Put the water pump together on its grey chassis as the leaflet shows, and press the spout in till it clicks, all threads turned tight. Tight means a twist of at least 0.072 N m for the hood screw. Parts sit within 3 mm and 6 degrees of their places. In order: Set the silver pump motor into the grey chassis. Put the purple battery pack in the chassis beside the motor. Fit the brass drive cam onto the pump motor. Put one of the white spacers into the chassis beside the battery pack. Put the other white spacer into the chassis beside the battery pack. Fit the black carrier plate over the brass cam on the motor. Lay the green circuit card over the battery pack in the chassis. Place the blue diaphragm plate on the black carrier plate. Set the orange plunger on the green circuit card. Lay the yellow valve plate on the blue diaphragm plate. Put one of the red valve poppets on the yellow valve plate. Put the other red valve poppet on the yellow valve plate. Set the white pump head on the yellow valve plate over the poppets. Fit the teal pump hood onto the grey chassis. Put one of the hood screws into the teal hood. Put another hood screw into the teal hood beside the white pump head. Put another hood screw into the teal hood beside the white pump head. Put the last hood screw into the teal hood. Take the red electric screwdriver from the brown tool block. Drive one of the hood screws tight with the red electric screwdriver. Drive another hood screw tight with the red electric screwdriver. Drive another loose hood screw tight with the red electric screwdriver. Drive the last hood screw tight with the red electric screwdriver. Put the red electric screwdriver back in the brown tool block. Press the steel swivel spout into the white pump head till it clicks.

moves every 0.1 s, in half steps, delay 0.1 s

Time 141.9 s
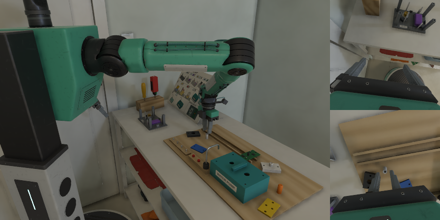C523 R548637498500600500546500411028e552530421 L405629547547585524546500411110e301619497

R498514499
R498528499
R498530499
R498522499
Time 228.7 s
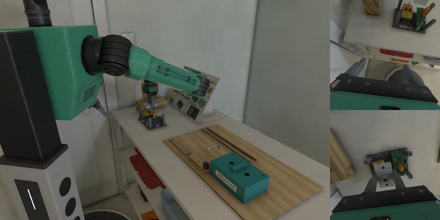C523 R472624559500600500545500410043e531572485 L405629547547585524546500411110e301619496

R488528508
R499518497
hold
hold
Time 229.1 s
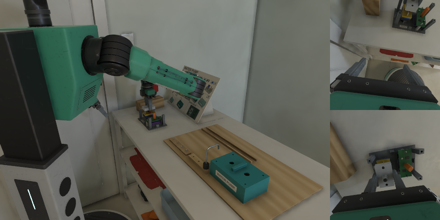C523 R469629561500600500545500411043e527575489 L405629547547585524546500411110e301619496

hold
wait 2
R502498496
hold
hold
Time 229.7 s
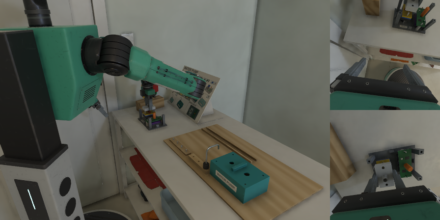C523 R469629561500600500545500411043e527575489 L405629547547585524546500411110e301619496

R498498499
hold
R498500499
R498502499
R496508498
R496510498
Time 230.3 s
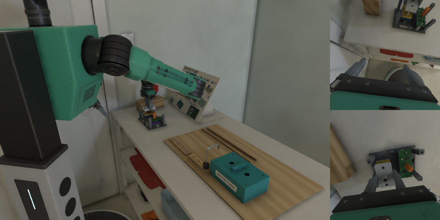C523 R469630561500600500545500411043e527575489 L405629547547585524546500411110e301619496

R499510497
R499508497
R499510497
R498510499
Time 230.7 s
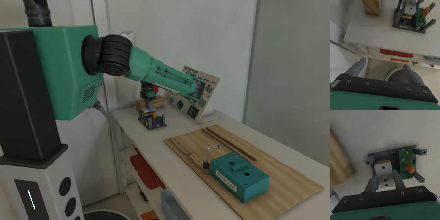C523 R469632561500600500545500411043e527576489 L405629547547585524546500411110e301619496

R496512498
R496510498
R499508497
R499504497
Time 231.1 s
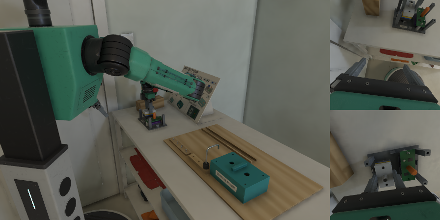C523 R469635561500600500545500411043e526577488 L405629547547585524546500411110e301619496

hold
hold
R497502497500500500510
R497502497500500500506
hold
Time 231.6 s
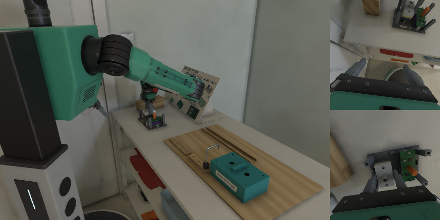C523 R469636561500600500545500411053e526577488 L405629547547585524546500411110e301619496

hold
R500490500
R500472500
R507448490
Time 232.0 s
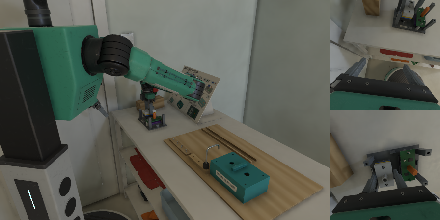C523 R469635561500600500545500411049e526577488 L405629547547585524546500411110e301619496

R520428463
R540428432
R559454404
R572478385
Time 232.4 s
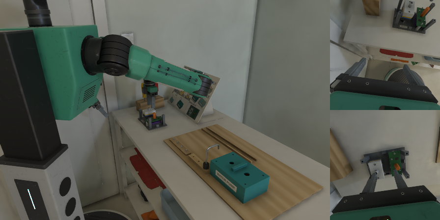C523 R475622552500600501545500411049e533571483 L405629547547585524546500411110e301619496

R577490379
R575492378499498502479
R574492380
R575490378
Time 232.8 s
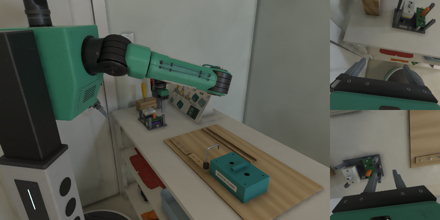C523 R491620528500600501546501411034e547561458 L405629547547585524546500411110e301619496

R574490380
R574490380
R574490380
R574490380
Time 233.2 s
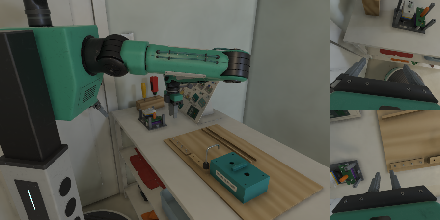C523 R507618503500600501546501411028e553539430 L405629547547585524546500411110e301619496

R574490380
R574490380e459372410
R572490381
R574490380
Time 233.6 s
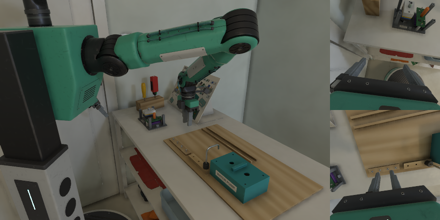C523 R522617478500600500546501411028e547511409 L405629547547585524546500411110e301619496

R575490378
R575490378
R574490380e448434460
R576490380e451452461
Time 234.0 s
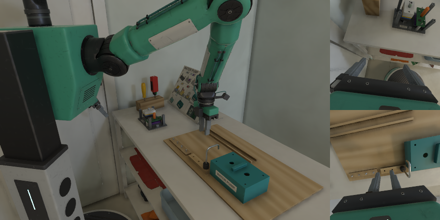C523 R538615453500600500547500411028e536489397 L405629547547585524546500411110e301619496

R574490380e455466458
R574490380e458482456
R570494384e464498452
R562506398e477516457
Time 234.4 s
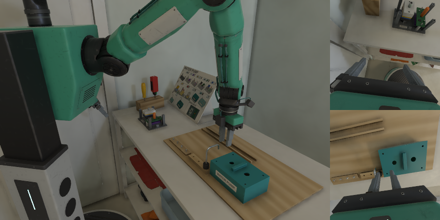C523 R554614429499600500546501411028e526482388 L405629547547585524546500411110e301619496

R544532425499498497500e503532477
R525550457
R510546482
R500530496
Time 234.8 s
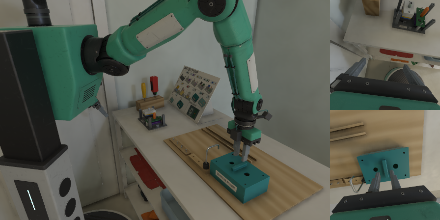C523 R563621415500600500547500412028e525487382 L405629547547585524546500411110e301618496

R497512501
R496502498
R496498498500500500500
hold
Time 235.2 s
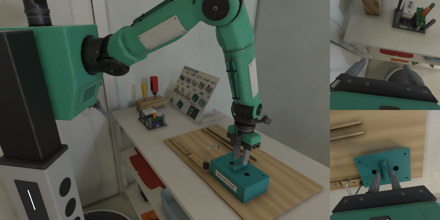C523 R563624415500600500547500412028e527489383 L405629547547585524546500411110e301618496

R498504499
R498520499
R496532498
R496530498
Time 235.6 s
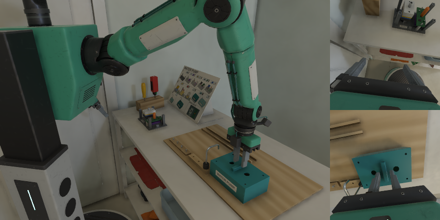C523 R563627415500600500547500412028e528491384 L405629547547585524546500411110e301618496

R499520497
R498508499
hold
R496498498
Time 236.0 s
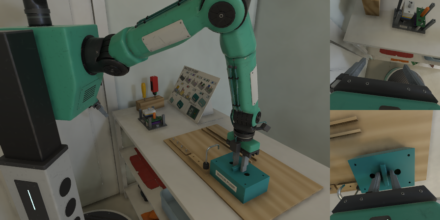C523 R563631415500600500547500412028e531494386 L405629547547585524546500411110e301618496

R498498499500500500472
hold
R498498499
hold
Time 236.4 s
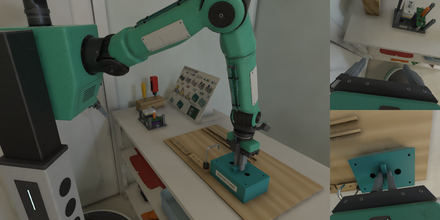C523 R563631415500600500547500412013e531494386 L405629547547585524546500411110e301618496

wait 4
R496498498
hold
hold
R498498499
hold
hold
R498480499
R498458499
R498418499
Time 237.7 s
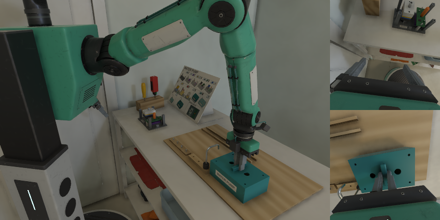C523 R563630416500600500547500412013e531493386 L405629547547585524546500411110e301619496

R496382500
R490362509
R481364524
R461400559
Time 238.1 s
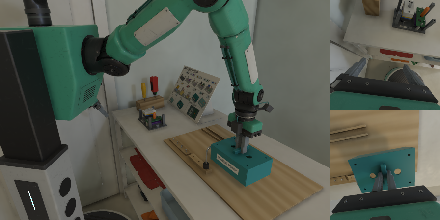C523 R562609416500600500547500412013e518480380 L405629547547585524546500411110e301618496

R440442594e487460525
R425480618
R420498624502500501500
R415506624
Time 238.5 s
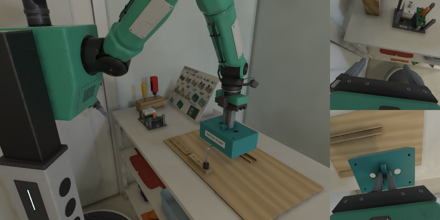C523 R551595433501600499547499412013e514470384 L405629547547585524546500411110e301619496

R416506623
R417506621
R416506623502502501500
R418506623
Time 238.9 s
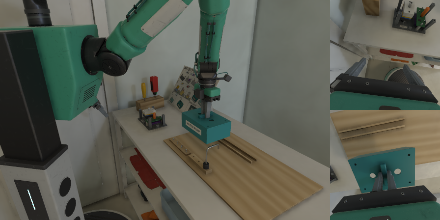C523 R534596458501600499547499412013e525471398 L405629547547585524546500411110e301619496

R418506623
R421506616e583620560
R425506607
R434504596
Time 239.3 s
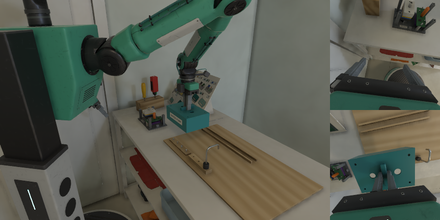C523 R518598484501600499546499411013e542489412 L405629547546585524546500411110e301619496

R445502581
R453502567
R457502560
R452502566e493698571
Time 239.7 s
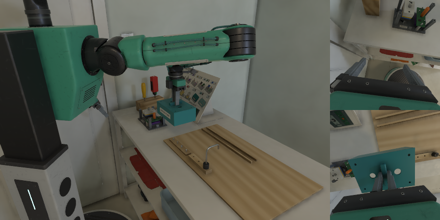C523 R507599501500600500546500411013e552525423 L405629547547585524546500411110e301619496

R444502578
R436502592
R428504604
R422504614e452568651
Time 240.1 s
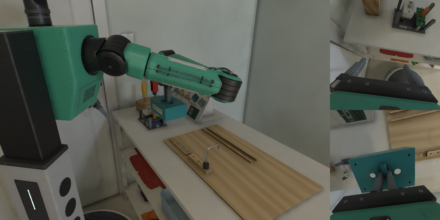C523 R497600517500600500545500411013e548563442 L405629547546585524546500411110e301619496

R418504619e463510650
R421504616e470472640
R431512599e469466615
R447522577e470480583
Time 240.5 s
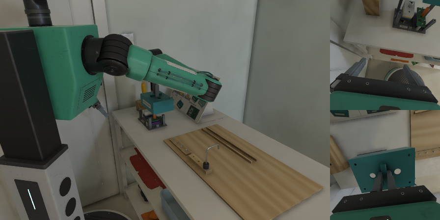C523 R480601542500600500545500411013e538570473 L405629547546585524546500411110e301619496

R467528545e479498543
R487530516
R498522499502500501500
hold
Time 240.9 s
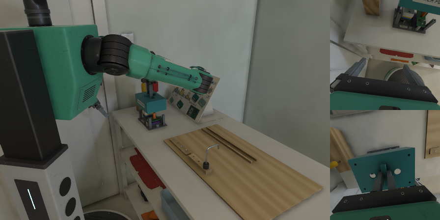C523 R473607553500600500546500411013e534568485 L405629547547585524546500411110e301619496

hold
hold
R501518498
R503542497
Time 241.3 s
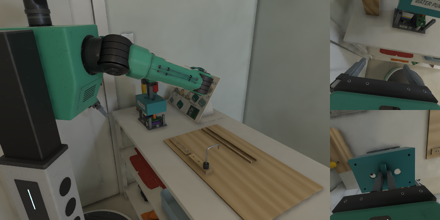C523 R473608553500600501546501411013e534568484 L405629547547585524546500411110e301619496

R503564497
R501568498
R496558498
R498540499
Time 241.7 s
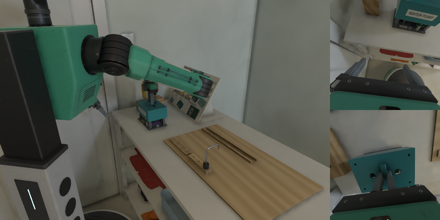C523 R474620553500600501545500411013e533572482 L405629547547585524546500411110e301619496

R499520497
R499504497
hold
hold
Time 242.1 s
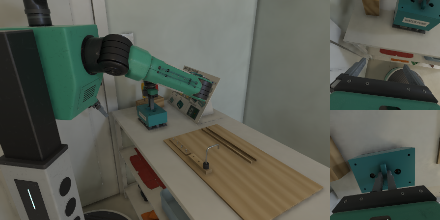C523 R474626553500600501546501411013e533574481 L405629547547585524546500411110e301619496

R498496499500502500500
hold
hold
R499500497
R499504497
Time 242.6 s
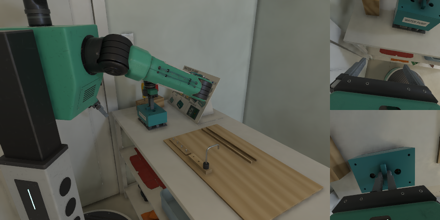C523 R474626553500600501545501411013e532574481 L405629547547585524546500411110e301619496

R499508497
R498508499
R498508499
R498508499
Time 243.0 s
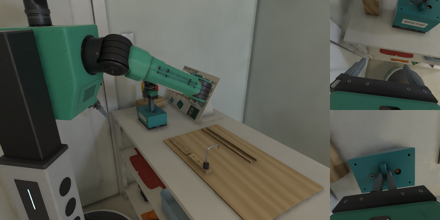C523 R474628553500600501545501411013e532575480 L405629547547585524546500411110e301619496

R499508497
R499508497
R499508497
hold
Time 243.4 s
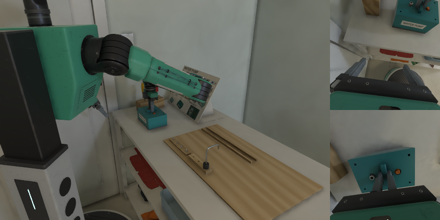C523 R474630553500600501545501411013e532576480 L405629547547585524546500411110e301619496

R498504499
hold
hold
R498498499
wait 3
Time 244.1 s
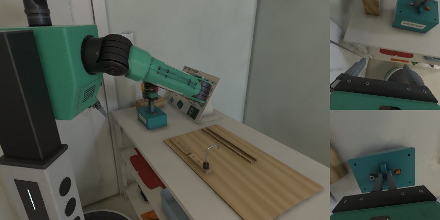C523 R474631553500600501545501411013e532576480 L405629547547585524546500411110e301619496

R499496497
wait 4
R498498499500500500510
R498498499500500500506
hold
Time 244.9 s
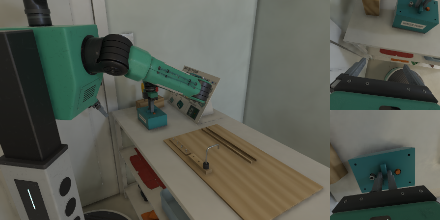C523 R474630553500600501545501411023e532576480 L405629547547585524546500411110e301619496

hold
R499488497
R499470497
R512460477
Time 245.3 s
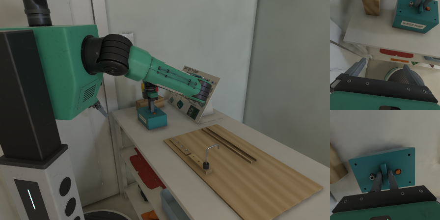C523 R473630553500600501545501411019e532575480 L405629547547585524546500411110e301619496

R532464436
R551482398
R561506376
R563524370499500502504
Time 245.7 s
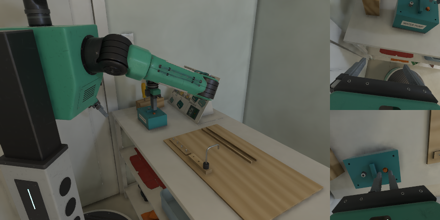C523 R480624542500600501545501411019e540570470 L405629547547585524546500411110e301619496

R564530369
R563528370498500499500
R562528372
R557528383
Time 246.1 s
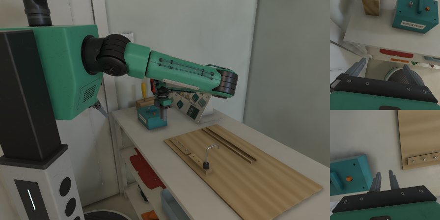C523 R493629515500600501545501411023e550556443 L405629547547585524546500411110e301619496

R548528401
R532528431
R515530465
R504524491
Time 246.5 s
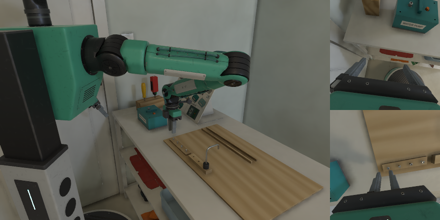C523 R503636495500600500545500411023e553540427 L405629547547585524546500411110e301619496

hold
hold
hold
R499510497
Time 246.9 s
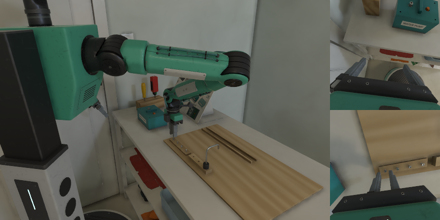C523 R504639494500600500545500411023e552541427 L405629547547585524546500411110e301619496

R499524497
R499526497
R499518497
R499510497
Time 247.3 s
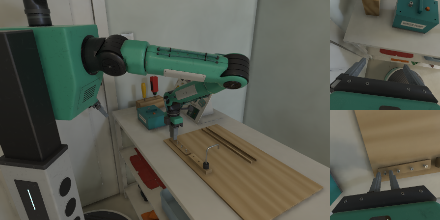C523 R504643493500600500545500411023e552543428 L405629547547585524546500411110e301619496

R496502498
hold
R498498499500500500477
R498498499
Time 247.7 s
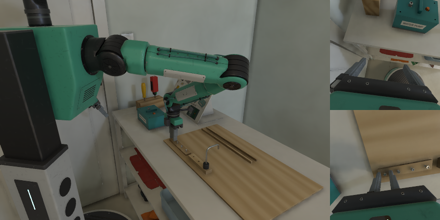C523 R504644493500600500545500411021e552544428 L405629547547585524546500411110e301619496

hold
hold
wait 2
R497478501
R495458511
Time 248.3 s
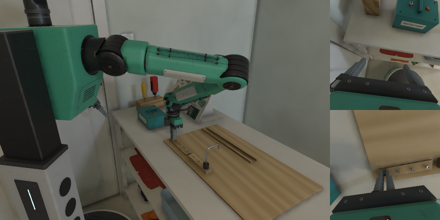C523 R504644493500600500545500411008e552544428 L405629547547585524546500411110e301619496

R485448550
R474450589
R466452618
R465454626
